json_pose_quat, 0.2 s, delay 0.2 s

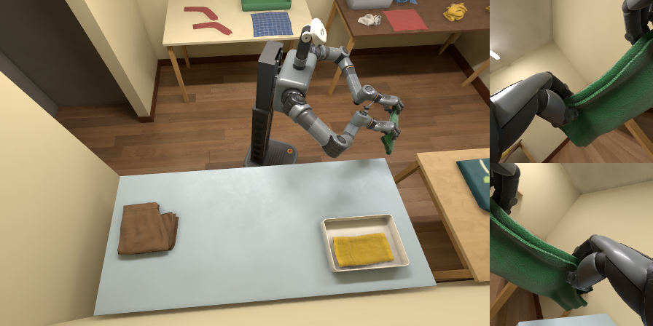R 661 -73 223, 69 -4 -72, 72 -4 70, 6, tips 18 37 122, 25 59 124, 6 59 124, -13 55 121. L 672 106 222, 69 -3 -72, -72 4 -69, 6, tips 16 -37 122, 25 -59 124, 6 -59 124, -13 -55 121. Base. Camera 128 -1076 1329, -16 44 -88, 94 33 0
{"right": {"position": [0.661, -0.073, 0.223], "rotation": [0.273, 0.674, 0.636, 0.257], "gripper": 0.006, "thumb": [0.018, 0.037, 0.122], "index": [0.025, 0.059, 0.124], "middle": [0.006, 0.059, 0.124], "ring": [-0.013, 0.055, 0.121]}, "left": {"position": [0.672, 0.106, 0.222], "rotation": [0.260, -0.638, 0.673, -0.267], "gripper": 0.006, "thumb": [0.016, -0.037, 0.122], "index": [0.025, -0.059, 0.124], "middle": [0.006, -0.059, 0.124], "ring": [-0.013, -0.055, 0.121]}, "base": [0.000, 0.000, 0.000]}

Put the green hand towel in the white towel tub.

{"right": {"gripper": 0.000, "thumb": [0.017, 0.043, 0.120], "index": [0.025, 0.054, 0.123], "middle": [0.006, 0.058, 0.123], "ring": [-0.013, 0.054, 0.121]}, "left": {"position": [0.671, 0.106, 0.222], "gripper": 0.000, "thumb": [0.018, -0.043, 0.120], "index": [0.025, -0.055, 0.123], "middle": [0.006, -0.056, 0.123]}, "base": [0.117, 0.000, 0.004]}
